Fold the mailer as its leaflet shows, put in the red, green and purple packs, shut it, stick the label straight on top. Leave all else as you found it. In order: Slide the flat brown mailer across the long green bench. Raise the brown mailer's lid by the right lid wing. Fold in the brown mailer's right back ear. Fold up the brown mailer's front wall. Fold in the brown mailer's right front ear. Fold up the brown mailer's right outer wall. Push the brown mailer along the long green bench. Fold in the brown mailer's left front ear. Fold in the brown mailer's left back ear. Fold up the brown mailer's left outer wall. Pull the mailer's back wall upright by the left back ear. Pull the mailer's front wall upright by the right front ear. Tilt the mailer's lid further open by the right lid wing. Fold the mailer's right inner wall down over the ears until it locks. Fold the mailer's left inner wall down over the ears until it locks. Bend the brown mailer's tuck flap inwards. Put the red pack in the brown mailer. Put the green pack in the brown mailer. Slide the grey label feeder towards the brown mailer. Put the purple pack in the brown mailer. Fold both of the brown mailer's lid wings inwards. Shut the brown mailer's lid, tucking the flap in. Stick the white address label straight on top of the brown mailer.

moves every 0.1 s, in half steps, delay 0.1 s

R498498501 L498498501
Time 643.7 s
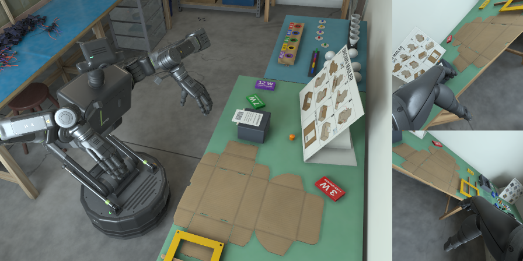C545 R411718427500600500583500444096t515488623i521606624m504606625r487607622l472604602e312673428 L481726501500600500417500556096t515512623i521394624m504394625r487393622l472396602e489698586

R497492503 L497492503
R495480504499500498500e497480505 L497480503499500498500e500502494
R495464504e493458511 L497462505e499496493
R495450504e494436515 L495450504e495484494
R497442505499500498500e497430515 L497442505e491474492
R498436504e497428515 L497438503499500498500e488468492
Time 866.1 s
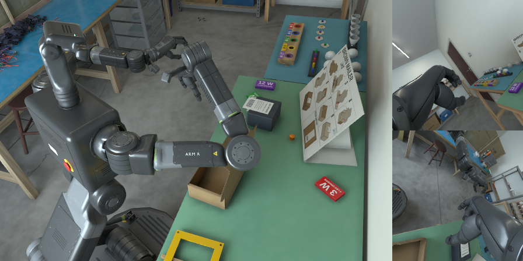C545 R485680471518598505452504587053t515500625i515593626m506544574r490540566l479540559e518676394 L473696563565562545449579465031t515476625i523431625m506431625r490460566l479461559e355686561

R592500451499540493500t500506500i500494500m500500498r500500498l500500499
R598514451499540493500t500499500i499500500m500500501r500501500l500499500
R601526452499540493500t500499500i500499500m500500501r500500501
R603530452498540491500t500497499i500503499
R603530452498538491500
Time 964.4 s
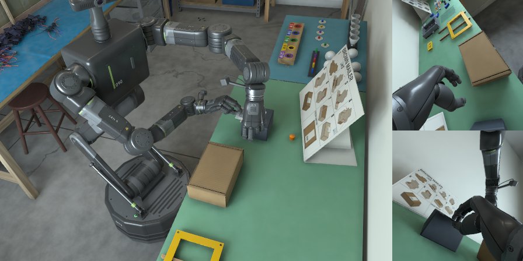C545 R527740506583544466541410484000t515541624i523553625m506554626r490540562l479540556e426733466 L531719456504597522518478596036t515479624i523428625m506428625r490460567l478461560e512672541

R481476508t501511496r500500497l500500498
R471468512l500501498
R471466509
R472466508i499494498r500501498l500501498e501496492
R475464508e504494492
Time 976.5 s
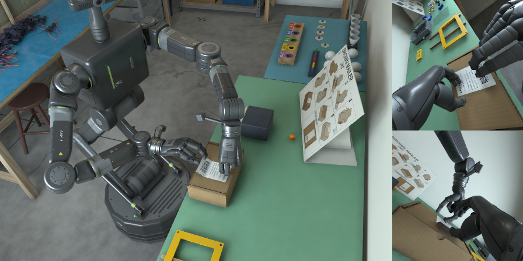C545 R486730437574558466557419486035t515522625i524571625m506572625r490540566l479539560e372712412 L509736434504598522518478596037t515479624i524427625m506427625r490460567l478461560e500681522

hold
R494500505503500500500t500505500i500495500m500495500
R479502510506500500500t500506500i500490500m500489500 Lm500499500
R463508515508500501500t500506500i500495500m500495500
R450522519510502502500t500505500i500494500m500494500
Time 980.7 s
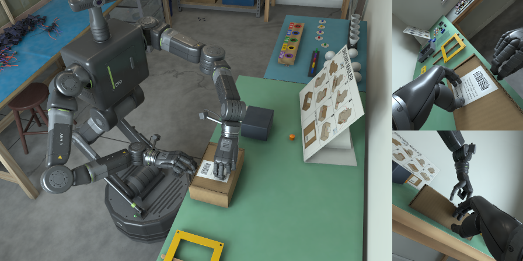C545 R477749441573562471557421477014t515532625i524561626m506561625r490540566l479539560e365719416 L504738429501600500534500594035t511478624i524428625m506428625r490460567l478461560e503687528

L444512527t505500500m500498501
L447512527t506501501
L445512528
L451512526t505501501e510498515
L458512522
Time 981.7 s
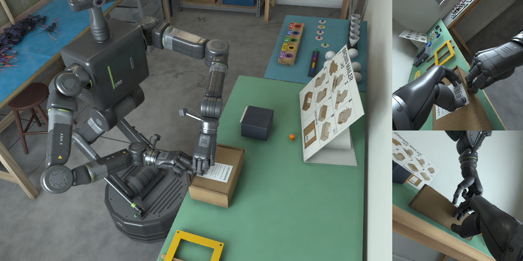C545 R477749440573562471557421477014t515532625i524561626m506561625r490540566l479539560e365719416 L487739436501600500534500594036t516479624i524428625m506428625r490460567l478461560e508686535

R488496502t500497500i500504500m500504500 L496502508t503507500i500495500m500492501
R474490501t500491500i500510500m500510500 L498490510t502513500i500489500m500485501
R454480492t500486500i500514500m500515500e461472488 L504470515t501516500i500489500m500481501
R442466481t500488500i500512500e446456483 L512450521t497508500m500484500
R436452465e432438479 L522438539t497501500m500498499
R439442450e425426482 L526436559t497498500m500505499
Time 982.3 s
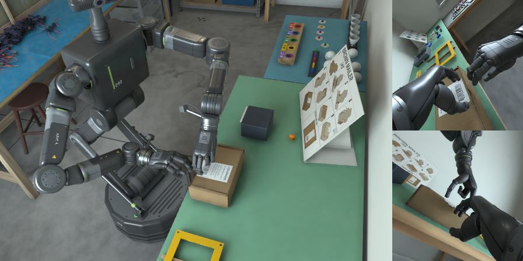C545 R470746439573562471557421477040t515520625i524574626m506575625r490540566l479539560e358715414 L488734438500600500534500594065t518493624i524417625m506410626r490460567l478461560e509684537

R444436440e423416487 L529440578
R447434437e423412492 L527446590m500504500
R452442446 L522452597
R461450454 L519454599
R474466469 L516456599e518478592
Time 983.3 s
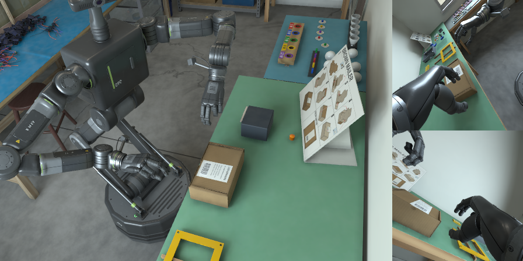C545 R453728421573562471557421477045t514517625i524577626m506577625r490540566l479539560e335690412 L497713474501600500534500594060t515491624i524416625m506416625r490460567l478461560e519674574

hold
hold
R501498502
hold
hold
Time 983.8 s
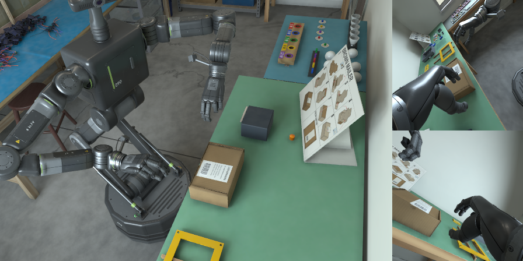C545 R453728421573562471557421477045t514517625i524577626m506577625r490540566l479539560e335690412 L498711478501600501535499594060t515491624i524416625m506416625r490460567l478461560e519673575

hold
hold
hold
hold
hold
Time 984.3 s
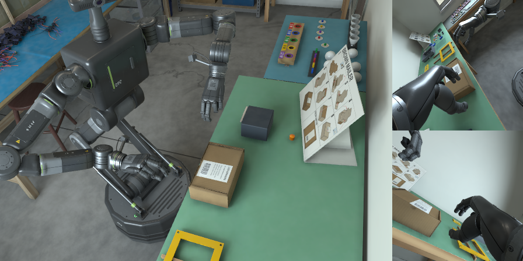C545 R453728421573562471557421477045t514517625i524577626m506577625r490540566l479539560e335690412 L498711478501600501535499594060t515491624i524416625m506416625r490460567l478461560e519673575

done
